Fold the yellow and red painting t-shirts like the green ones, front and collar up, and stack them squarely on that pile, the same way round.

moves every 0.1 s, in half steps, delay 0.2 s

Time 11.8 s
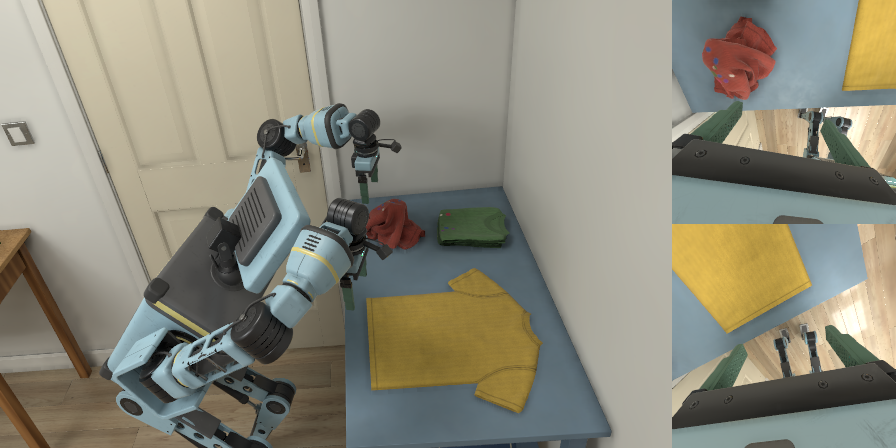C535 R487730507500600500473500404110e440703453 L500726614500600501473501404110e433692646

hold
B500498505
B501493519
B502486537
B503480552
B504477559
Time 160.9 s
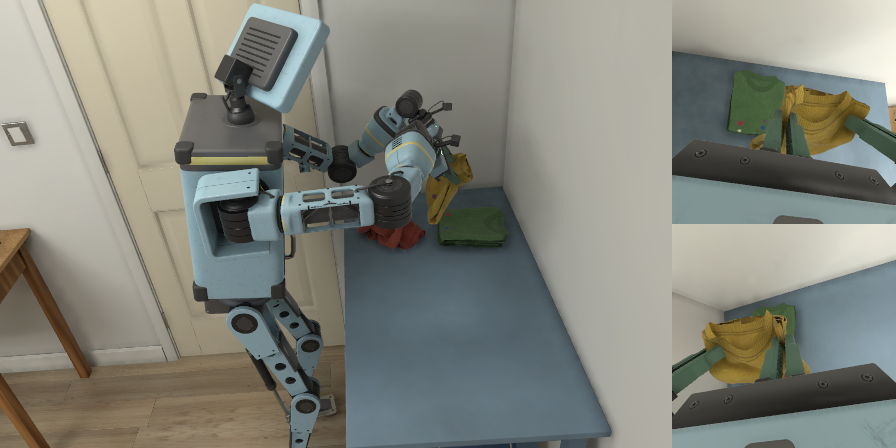C535 R563719607557579521507520402006e511676519 L565718636554579472479480404008e479728661

B509516502
B507512501
B506509501
B504505501
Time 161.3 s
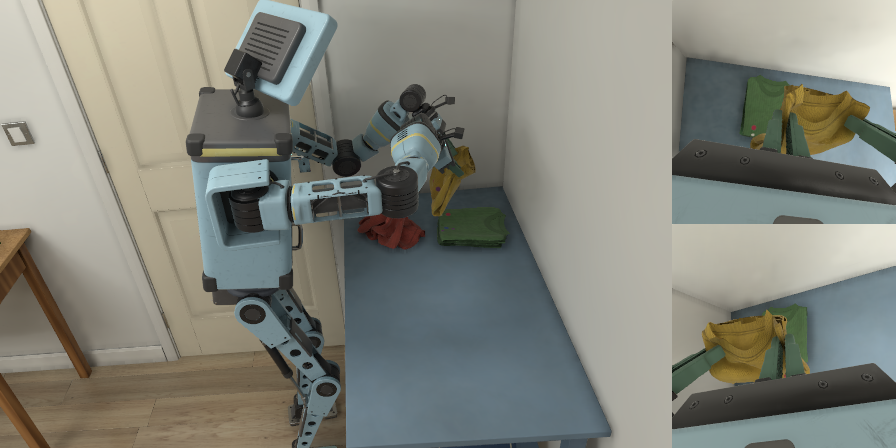C535 R567719616557579521508520402006e515676529 L569719646554579472479480404008e483728670

hold
hold
hold
hold
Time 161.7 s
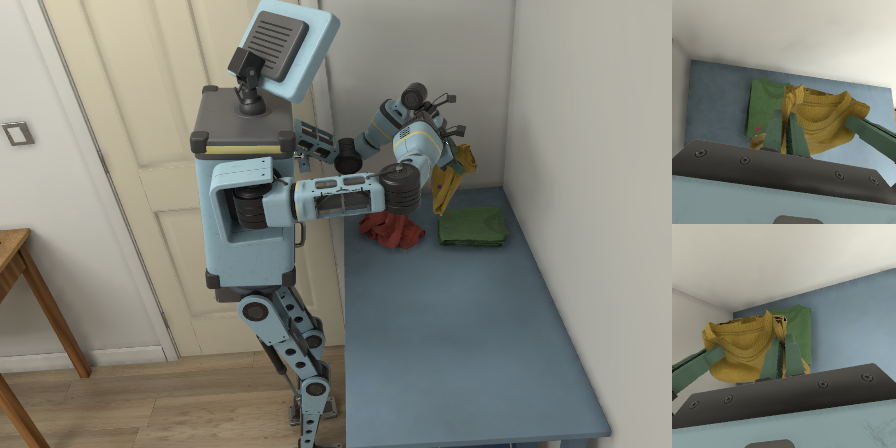C535 R568719618557579521508520402006e517676532 L570719648554579472480480404008e484728673

hold
hold
hold
hold
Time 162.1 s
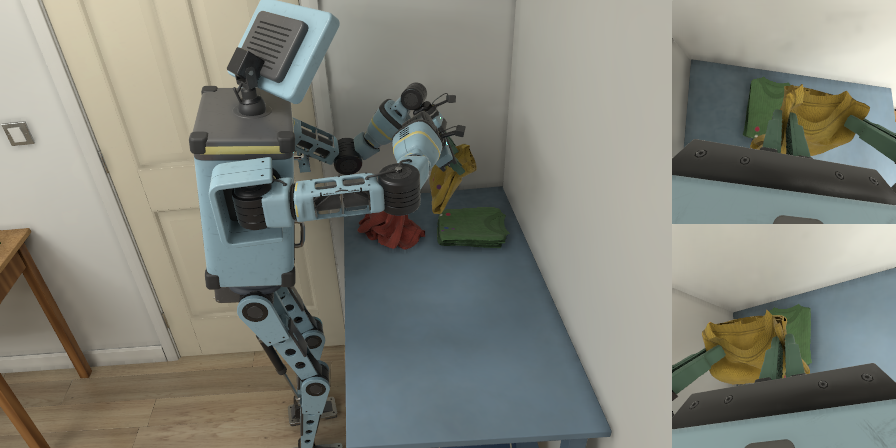C535 R568719618557579521508520402006e517676532 L570718648554579472480480404008e484728673

hold
hold
hold
hold
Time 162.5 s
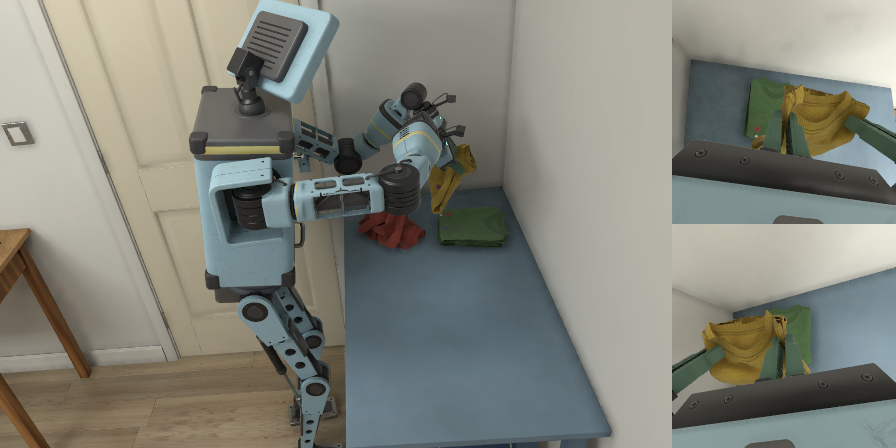C535 R568719618557579521508520402006e517676532 L570718648554579472480480404008e484728673

R500502500 L500502500
R500520500500500502500e508510499 L500520500500500502500e501514506
R500544500500500504500e523528496 L500546500500500504500e507538513
R500560500500500504500e533546493 L500562500500500504500e512558517
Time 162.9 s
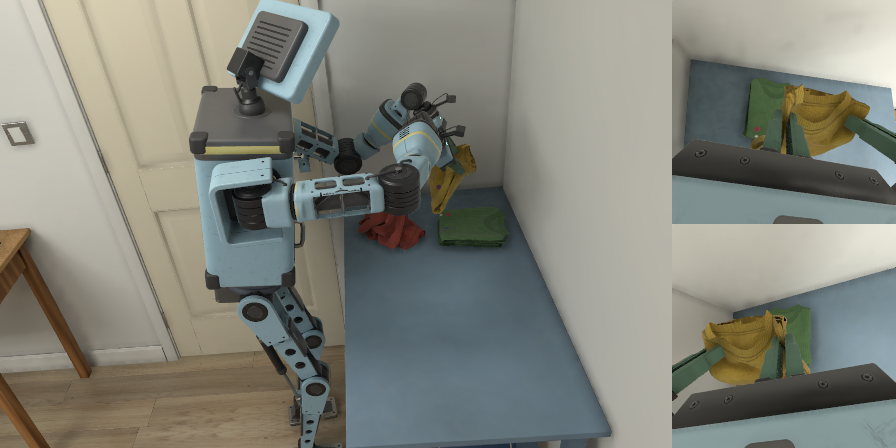C535 R568720618557580521508520402006e517677532 L570720648554579472480480404008e484728674

R502550500e533548493 L500550500e514560520
R502536500e527540495 L500532500e516552518
R500524500500500496500e523534494 L500522500e518544518
R500512500500500496500e521528496 L500510500500500496500e522538516
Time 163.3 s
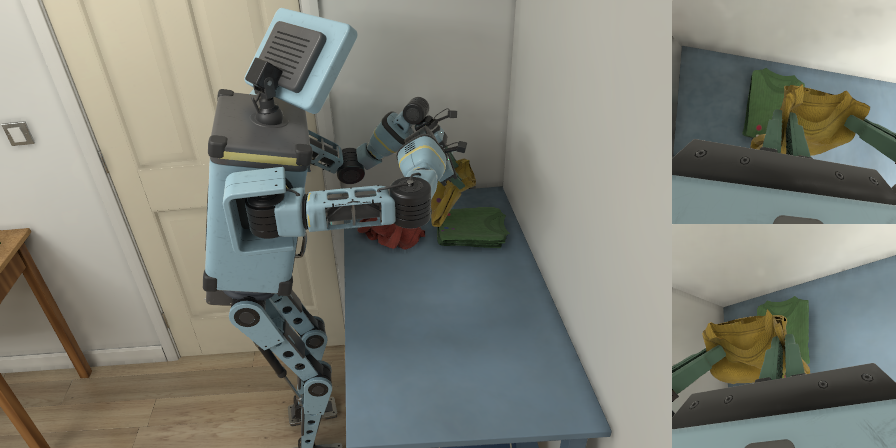C535 R568732618555581521508520402006e523685531 L570732648552581472480480404008e485739677

R500494500500500496500e512510497 L500496500500500496500e519518514
L500490500e509502509
hold
hold
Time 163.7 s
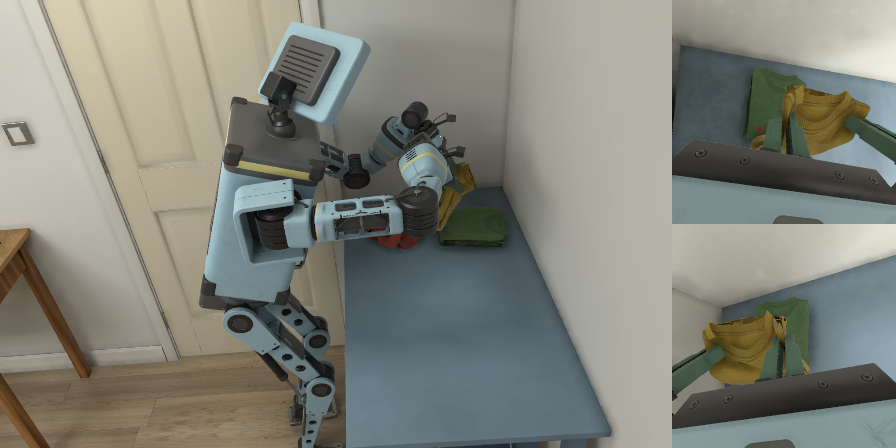C535 R568734618557579521508521402006e527691530 L570733648554579473480481404008e489747680

hold
R500502500
hold
R502502500 L502502500
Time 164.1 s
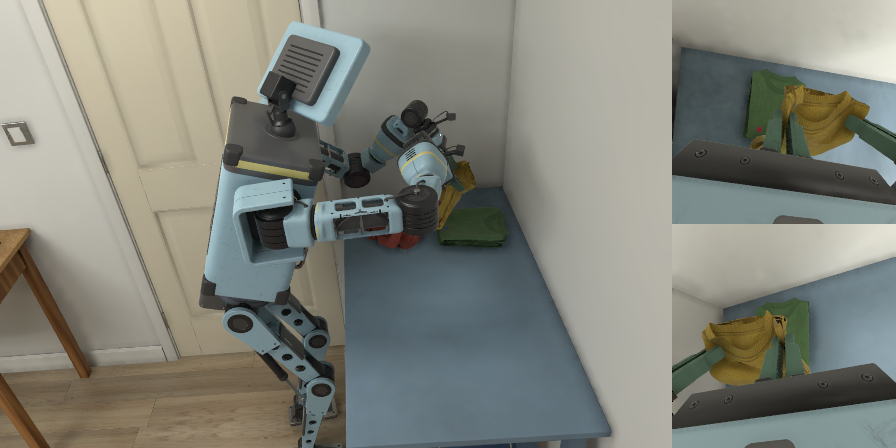C535 R568734618557579521508521402006e527690530 L570733648554579472480480404008e490746680

R506506503 L506506501
R510512503 L510510501
R512516503498502500500 L514514501500502500500
R514518501 L516518502
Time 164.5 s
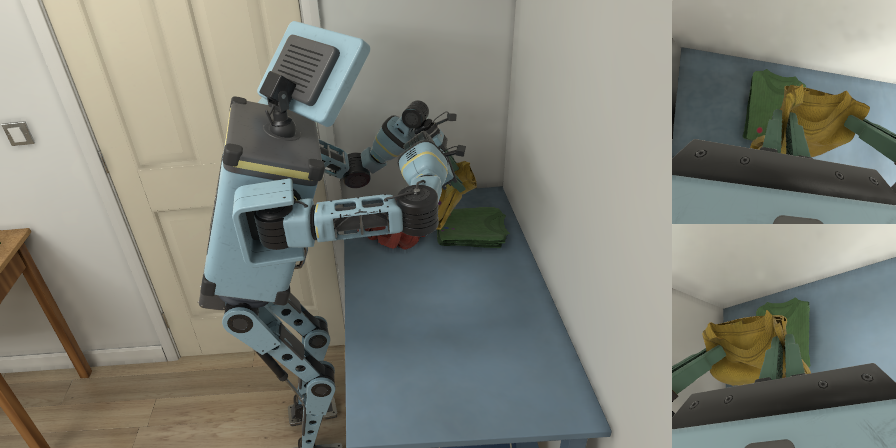C535 R569734618557579521508521402006e527691530 L571734648554579472480480404008e490746680

R514522501 L514520501
R512524501500500502500 L510524501
R508526501 L508528499500500502500
R506528499500500502500 L506528499
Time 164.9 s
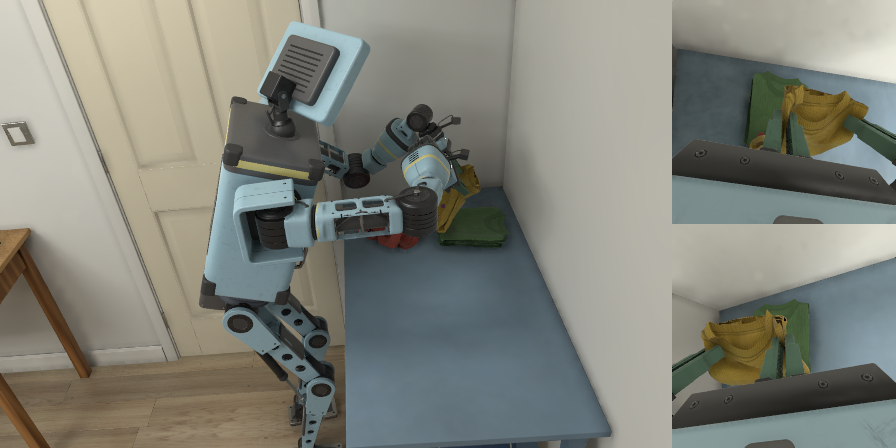C535 R572739619557580520507520402006e527693532 L574738648554579472479480404008e489746680

R506526499 L506526499500500502500
R510522499500500502500 L510522499
R514520498 L516518500502500502500
R518518498500500502500 L520516498
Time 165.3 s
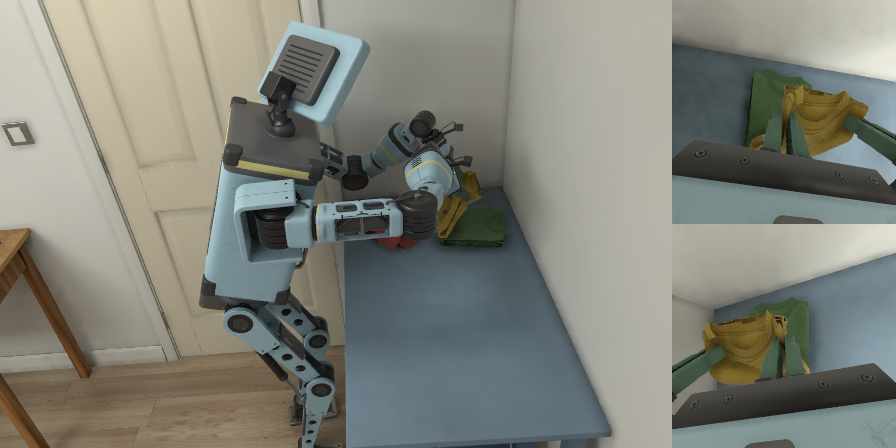C535 R573744619556580520507520402006e527696532 L576744648553580472479480404008e488748680

R523512496502500502500 L522512498500500502500
R523510496 L520510498
R518506498 L518506498
R512504499 L514504500
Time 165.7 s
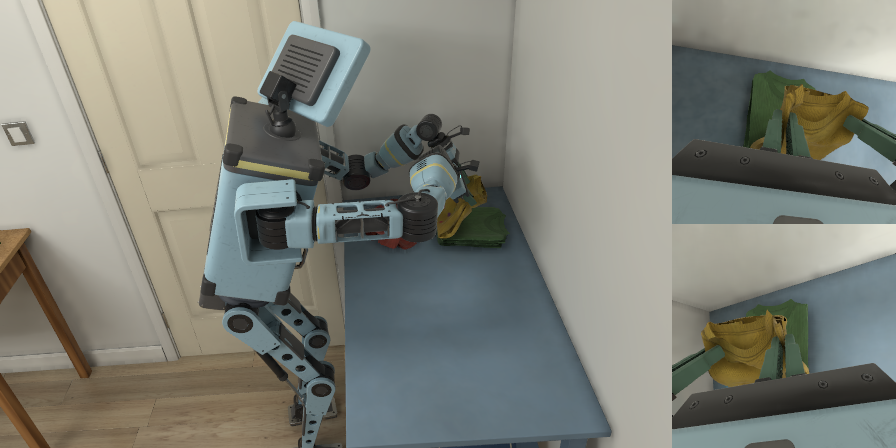C535 R578747618555581520506520402006e527698533 L580747648551581472480480404008e490747678

hold
hold
R500500500
hold
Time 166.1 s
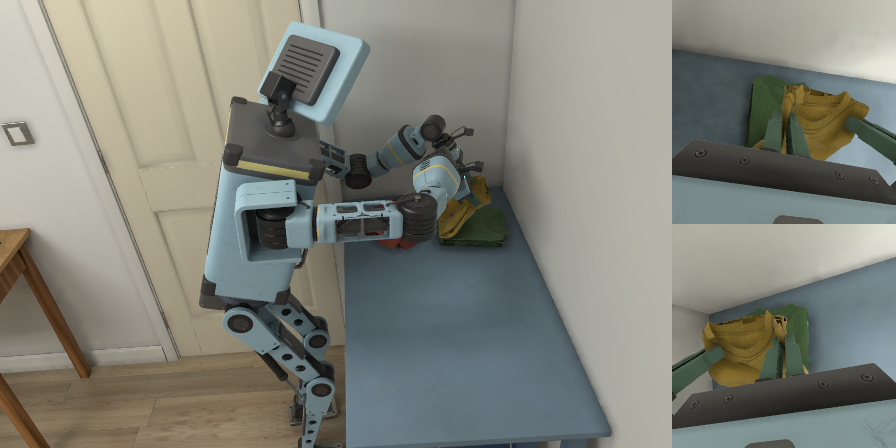C535 R580748618555581520506520402006e527698534 L583748648551581472480480404008e491746678

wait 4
R500500500500500502500
hold
hold
R504504498 L504504498500500502500
R510508499500500502500 L510508497
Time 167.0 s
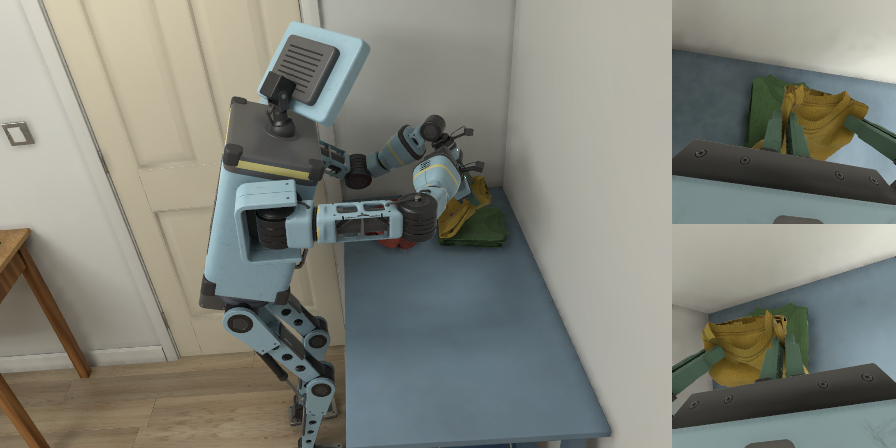C535 R580748618554582520506520402006e527698534 L583748647551581472480480404008e491746678

R516514498500500504500 L519514496502500504500
R522518498500500504500 L520520498501500506500
R523522496499502506500 L522522498499500506500
R522524498501500506500 L522522498499500506500
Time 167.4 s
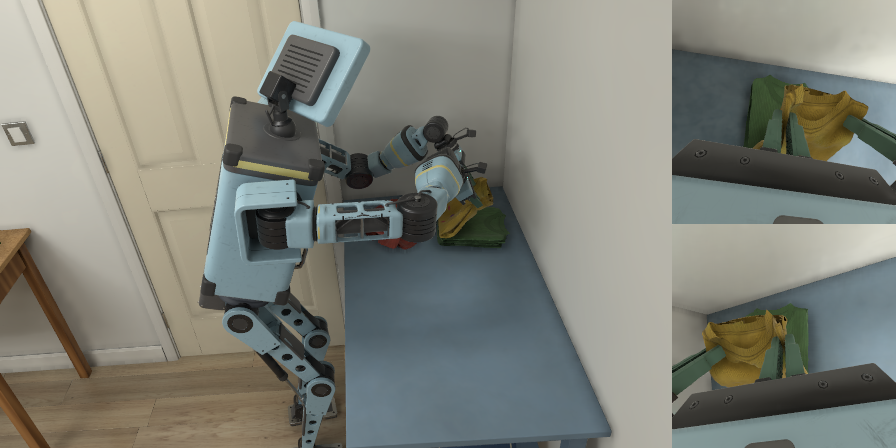C535 R582750618553582520506520402006e527699535 L585749647550582472480480404008e493744677

R520524498501500506500 L521524496501500506500
R519526496499500506500 L519526496502500504500
R516526498501500506500 L516528498502500504500
R516528500501500506500 L516528500499500506500
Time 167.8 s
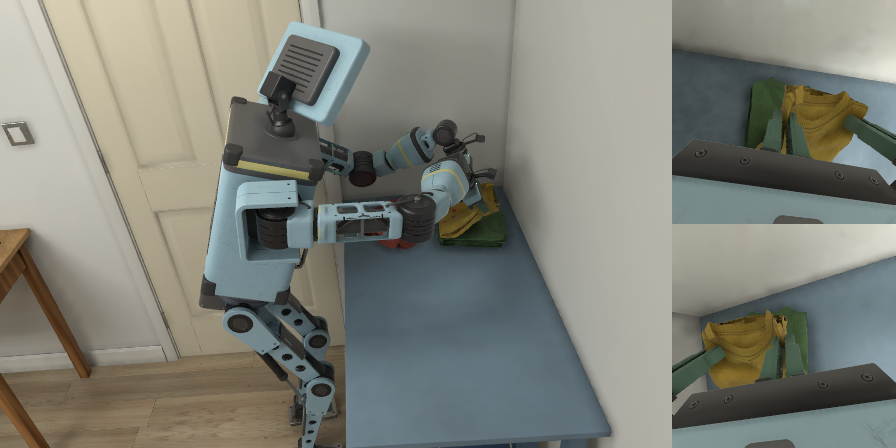C535 R587755617549585520504521402006e526702538 L590755646546585472481479404008e496741674

R516530498501500506500 L516528500499500506500
R512532497499500506500 L514530500501500506500
R510530499499500506500 L510532499501500506500
R510530499501500506500 L510530499501500506500
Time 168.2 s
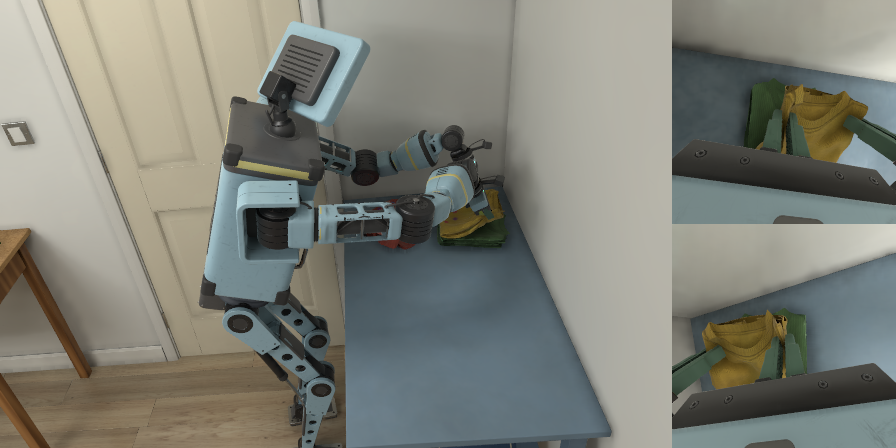C535 R591762617545587521503522402006e525705541 L593761646542586472482478404008e498739672

R510532499501500506500 L510532499501500508500
R508532499501500508500 L508532499501500508500
R506530499501500508500 L508530499501500508500
R504528498501500508500 L506528501501500508500
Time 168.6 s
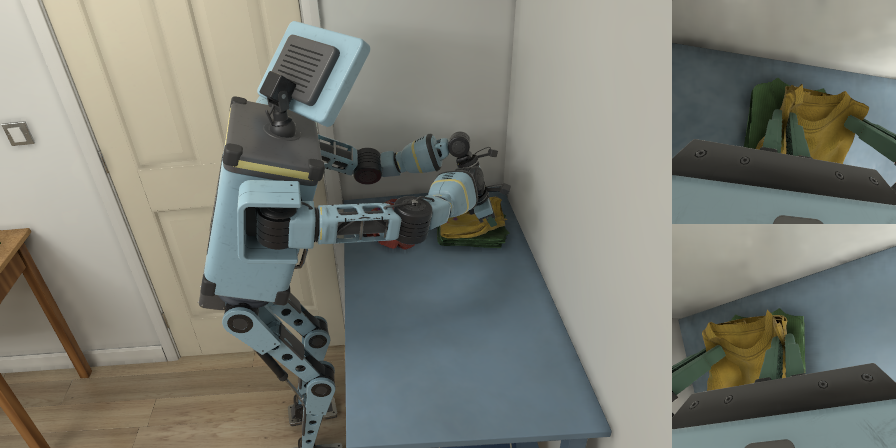C535 R594768617541589521502522402006e524708546 L596768646537589473483478404008e500736669

R504522500499500506500 L504520498499500506500
R502516500500500504500 L502516498500500504500
R500510500 L500510500
hold
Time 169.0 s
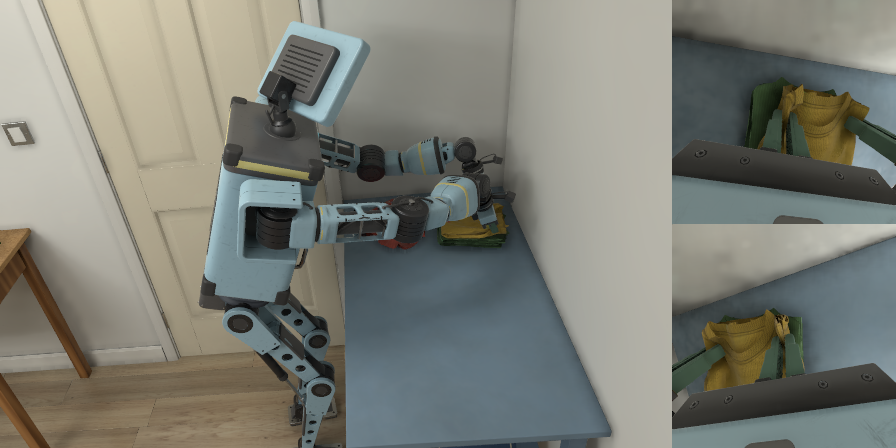C535 R595774617535591521501522403006e522711551 L597774646532591473484477404008e503733667

hold
hold
hold
R502498498500500500503 L502504504500500500504
R504494496500500500520 L501502508500500500519
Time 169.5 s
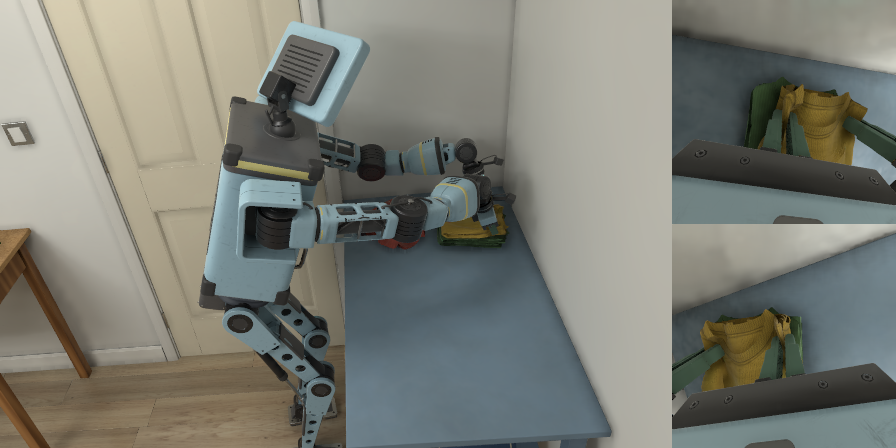C535 R595775617535591521501523403006e522711552 L597774646531591473484477404008e504732666

R505490490 L503498512
R501488486500500498515 L502490516500498500512
R498492480 L502490520
R499496476 L501496524
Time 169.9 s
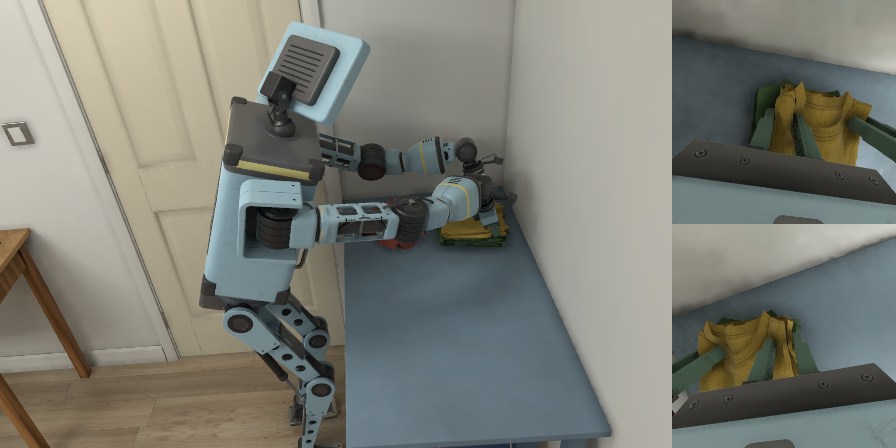C535 R596774615535591521501523403033e522711551 L598774648531591473484477404034e504732667

R499498474 L501498528
R497498472 L501500530
R495500469 L501500532
R495500469 L501500530
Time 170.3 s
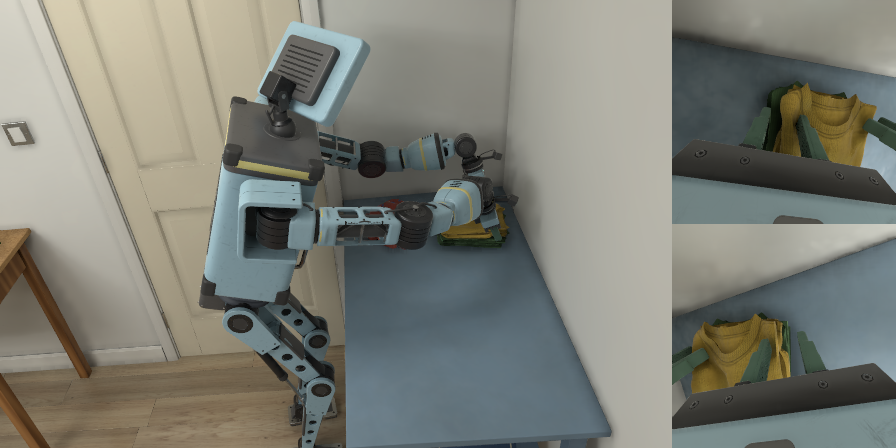C535 R595773610535591521501523403038e524710543 L598773653531591473485477404038e504731670

R495500471 L499500528
R495500475 L499498526
R492494485 L496492520
R491486493500500498500 L493486511500500498500
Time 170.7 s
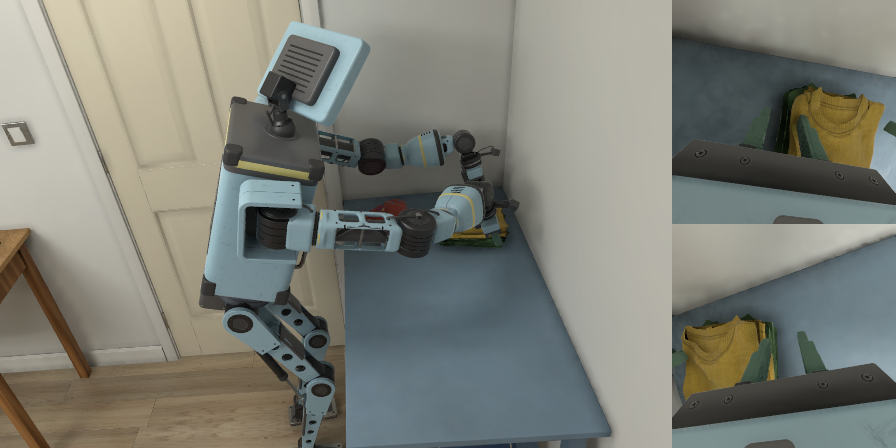C535 R594773603535591522501523403038e525710534 L598773660531591473485477404038e504730672

R488476499498500496500 L487478505500500496500
R486470499 L483472504500500496500
R484470500500500498500 L484470502500500496500
R484474498500500496500 L484472500
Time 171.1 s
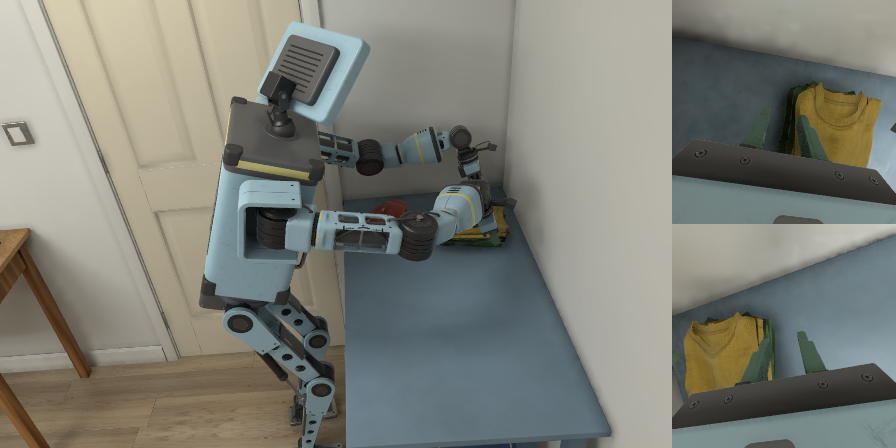C535 R591768602537590521501522402038e525708529 L595768662533590474485478404038e501733676

R484474500 L484474500500500498500
R486474502500500498500 L486476500
R485476504500500498500 L484478500498502498500
R485478504498500496500 L484476498498502496500
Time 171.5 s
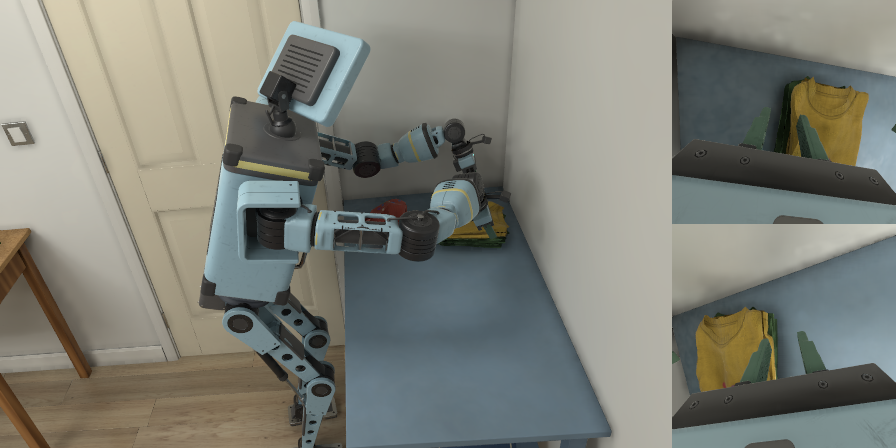C535 R588763601539590521502522403038e526706525 L592763662535590474484478404038e499735678

R483476504 L484476498
R483476506500500498500 L484478498500500498500
R485478506500500498500 L484478496
R487482507500500498500 L484480496498500498500
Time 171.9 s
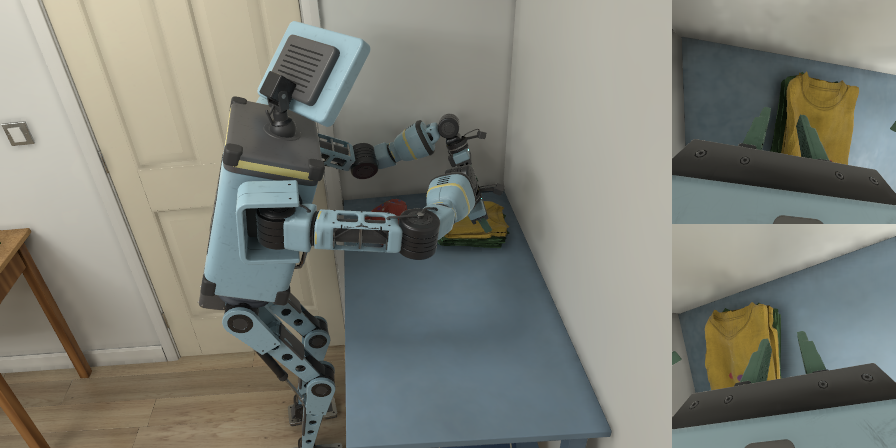C535 R584757602541589521502522402038e526703523 L589758662537589473483478404038e497737680

R489484505500500498500 L488484497
R491490505 L490490497500500498500
R496496504
hold
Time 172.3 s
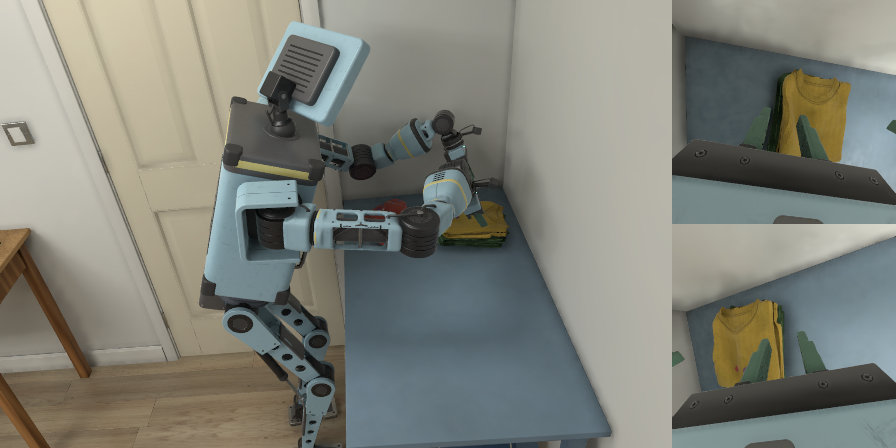C535 R582754604543588521503522402038e526701522 L586754661538588473483478404038e495739682

hold
R500500500
hold
B497496500
B491490501
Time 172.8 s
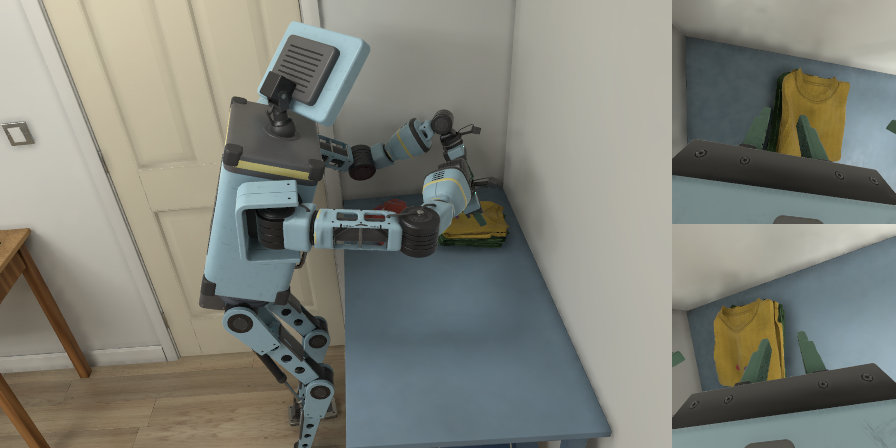C535 R581753604542588521503522402038e526701522 L585753661539588473483478404038e495739682

B484484502
B478478503
L496496498 B474473504
B471469504
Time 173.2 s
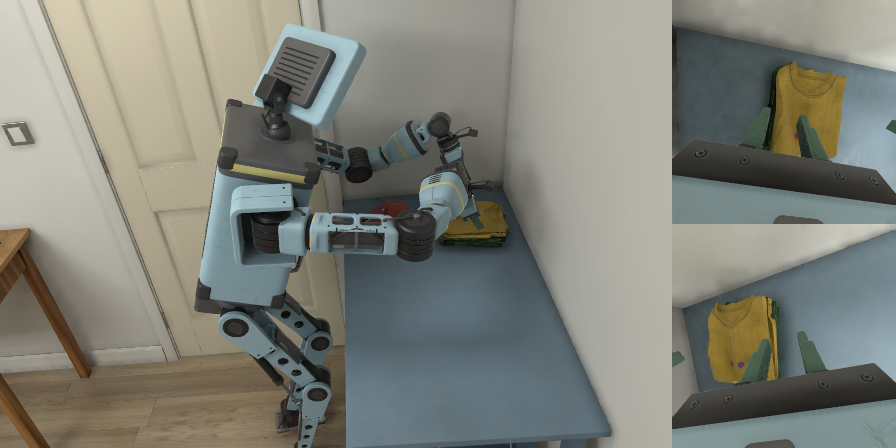C535 R577753599542588521503522402038e523701519 L581754657539588473483478404038e491739678

B469467504
B468467504
B469467505
B471469504
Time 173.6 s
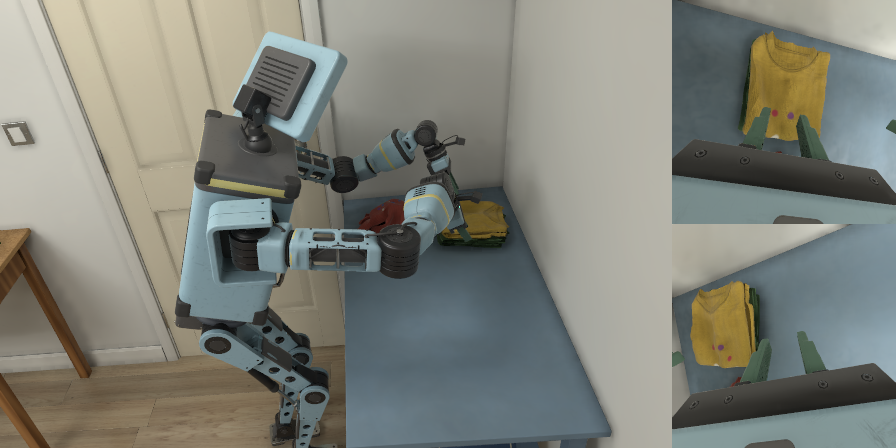C535 R565753586542588522504522403038e513701505 L568753643539588474484478404038e479739664

B474473503
B478478503
B484483503
B490490502
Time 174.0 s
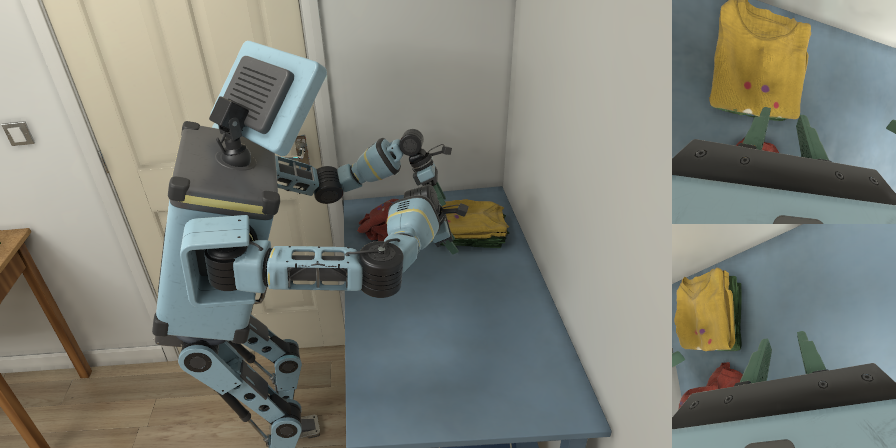C535 R554753573542588522506522403038e502701491 L556753630540588474485478403038e466739650

B496496500
hold
hold
hold
